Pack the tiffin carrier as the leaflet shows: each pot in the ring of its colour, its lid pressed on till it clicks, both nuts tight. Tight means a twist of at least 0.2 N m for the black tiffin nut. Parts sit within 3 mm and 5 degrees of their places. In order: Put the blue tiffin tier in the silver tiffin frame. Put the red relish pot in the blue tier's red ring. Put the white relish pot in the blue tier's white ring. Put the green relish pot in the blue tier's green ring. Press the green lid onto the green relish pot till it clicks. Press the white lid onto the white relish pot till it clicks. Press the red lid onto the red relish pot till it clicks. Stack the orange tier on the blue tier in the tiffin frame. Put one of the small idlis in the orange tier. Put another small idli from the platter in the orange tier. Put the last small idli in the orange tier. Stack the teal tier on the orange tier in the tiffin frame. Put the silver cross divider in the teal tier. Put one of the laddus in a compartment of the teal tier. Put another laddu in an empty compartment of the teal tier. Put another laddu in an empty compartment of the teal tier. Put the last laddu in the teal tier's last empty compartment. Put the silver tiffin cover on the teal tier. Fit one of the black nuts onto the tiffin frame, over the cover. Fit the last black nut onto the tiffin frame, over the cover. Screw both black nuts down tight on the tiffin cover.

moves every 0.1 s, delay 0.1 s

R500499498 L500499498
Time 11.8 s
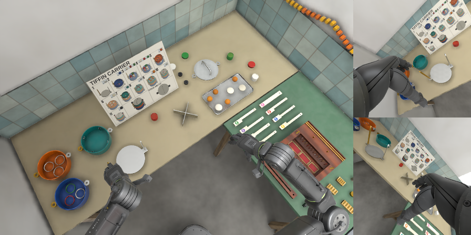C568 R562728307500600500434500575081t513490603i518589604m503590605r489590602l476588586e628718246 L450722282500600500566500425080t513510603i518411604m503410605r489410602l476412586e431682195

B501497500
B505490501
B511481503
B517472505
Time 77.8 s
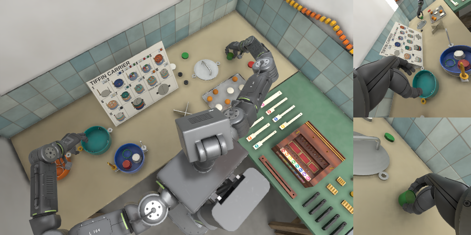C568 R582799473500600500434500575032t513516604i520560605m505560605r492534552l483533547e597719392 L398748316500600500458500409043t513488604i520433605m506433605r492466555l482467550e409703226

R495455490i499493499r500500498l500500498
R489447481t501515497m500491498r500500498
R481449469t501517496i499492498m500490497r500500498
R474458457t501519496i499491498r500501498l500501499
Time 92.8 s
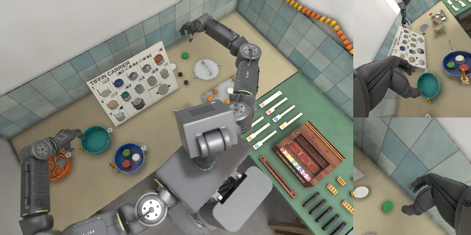C568 R514769476500600499434500576043t513511605i520567605m505567605r492534555l482533550e574711401 L398735316500600500458500409043t513488604i520433605m506433605r492466555l482467550e409691226

R500559499
R500559498
R500553498
R500544498
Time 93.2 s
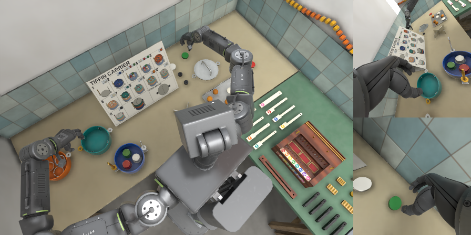C568 R514789476499600499435500576043t513511605i520567605m505567605r492534555l482533550e568720400 L397735316500600500458500409043t513488604i520433605m506433605r492466555l482467550e409691226

R500530498
hold
hold
hold
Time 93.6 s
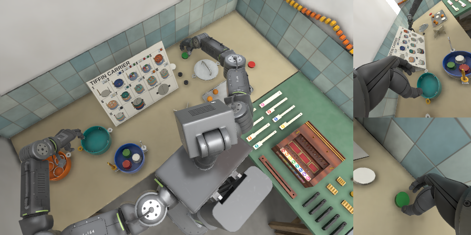C568 R514796476499600499435500576043t513511605i520567605m505567605r492534555l482533550e564724400 L397735316500600500458500409043t513488604i520433605m506433605r492466555l482467550e409691226

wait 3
R499499499
hold
R499498498
hold
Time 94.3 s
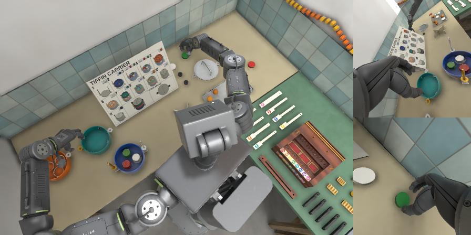C568 R513796476500600499435500576043t513511605i520567605m505567605r492534555l482533550e564724400 L397735316500600500458500409043t513488604i520433605m506433605r492466555l482467550e409691226

hold
R501499499
hold
Rt500498500i500503500m500503500
Rt500494500i500507500m500506500
hold
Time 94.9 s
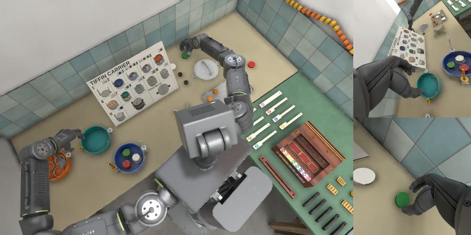C568 R513796476500600500435500576046t513510605i520568605m505569605r492534555l482533550e564724400 L397735316500600500458500409043t513488604i520433605m506433605r492466555l482467550e409691226

hold
hold
hold
R500500499
R499507499
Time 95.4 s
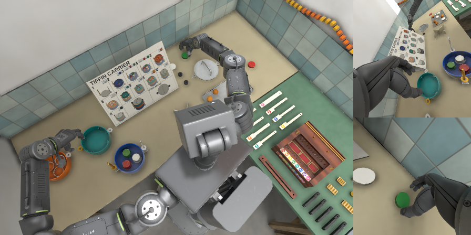C568 R513796476500600500435500576055t513505605i520573605m505573605r492534555l482533550e564724400 L397735316500600500458500409043t513488604i520433605m506433605r492466555l482467550e409691226

R499515500501499499500
R499520500
R499520500
R500514499
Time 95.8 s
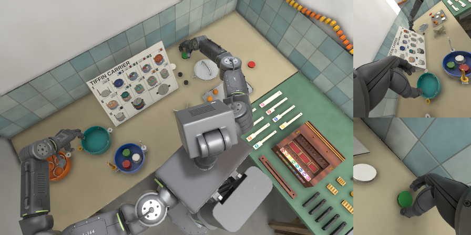C568 R513802477500600500434500575055t513505605i520573605m505573605r492534555l482533550e559728399 L397735316500600500458500409043t513488604i520433605m506433605r492466555l482467550e409691226

hold
hold
hold
hold
hold
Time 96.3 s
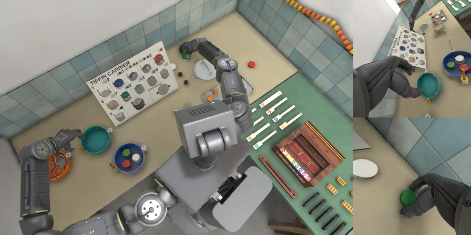C568 R513804476500600500434500575055t513505605i520573605m505573605r492534555l482533550e557729398 L397735316500600500458500409043t513488604i520433605m506433605r492466555l482467550e409691226

Rt500504500i500495500m500495500
hold
Rt500505500i500495500m500495500
Rt500504500i500495500m500495500
Rt500504500i500495500m500495500
